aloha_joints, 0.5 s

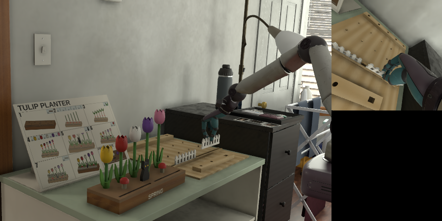R joints 43 51 33 81 -23 22 -10, 658 -190 88, -4 0 -100, 100 1 -4, 0, tips 15 40 124, 23 54 125, 6 55 125, -10 42 57, -22 42 51. Torso joints 613. Base. Camera -197 1248 495, 60 -78 -17, -79 -61 5
[0.758, 0.884, 0.573, 1.412, -0.401, 0.392, -0.174, 0.00, 0.015, 0.040, 0.124, 0.023, 0.054, 0.125, 0.006, 0.055, 0.125, -0.010, 0.042, 0.057, -0.022, 0.042, 0.051, 0.613, 0.000, 0.000, 0.000]

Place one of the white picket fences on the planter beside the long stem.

[0.533, 0.610, 0.450, 1.750, -0.366, 0.259, 0.080, 0.00, 0.017, 0.056, 0.118, 0.022, 0.046, 0.122, 0.005, 0.048, 0.122, -0.010, 0.042, 0.056, -0.021, 0.042, 0.051, 0.613, 0.000, 0.000, 0.000]
